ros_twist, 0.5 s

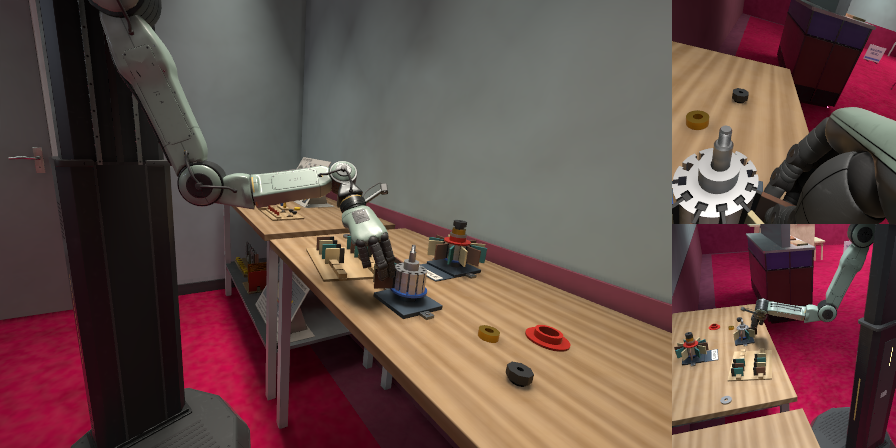R 529 374 85, 27 21 -94, 76 -65 8, 0, tips 20 46 148, 31 65 150, 9 65 150, -13 52 68. Base. Camera 923 -235 372, -66 71 -24, 73 69 6

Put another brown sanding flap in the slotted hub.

twist: {linear: {x: -0.006, y: 0.004, z: 0.000}, angular: {x: 0.00, y: 0.00, z: 0.01}}
gripper: {position: 0.000}
thumb: {thumb_x: 0.000, thumb_y: 0.000, thumb_z: 0.000}
index: {index_x: 0.000, index_y: 0.000, index_z: 0.000}
middle: {middle_x: 0.000, middle_y: 0.000, middle_z: 0.000}
ring: {ring_x: 0.000, ring_y: 0.000, ring_z: 0.000}
cmd_vel: {linear: {x: 0.000, y: 0.000}, angular: {z: 0.000}}
